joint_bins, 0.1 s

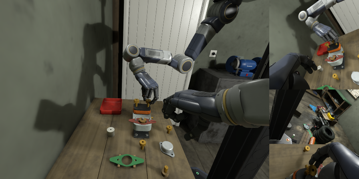R joints -8 35 -9 61 39 -114 -114, 427 -45 137, 0 0 -100, -75 66 0, 23, tips 16 28 125, 24 66 125, 6 66 125, -10 42 56, -22 42 51. L joints -82 -57 79 101 106 -58 -69, 397 246 222, 16 -27 -95, -47 82 -31, 55, tips 15 -12 124, 24 -82 125, 6 -82 126, -10 -40 66, -21 -39 60. Torso joints 780. Base. Camera 534 518 430, -6 -92 -39, -100 4 6

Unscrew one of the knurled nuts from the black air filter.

128 128 128 128 128 128 128 73 127 127 128 128 128 128 128 128 128 128 128 129 128 128 128 128 128 128 128 128 128 128 147 128 128 128 128 128 128 128 128 128 128 128 128 128 128 128 128 128 128 128
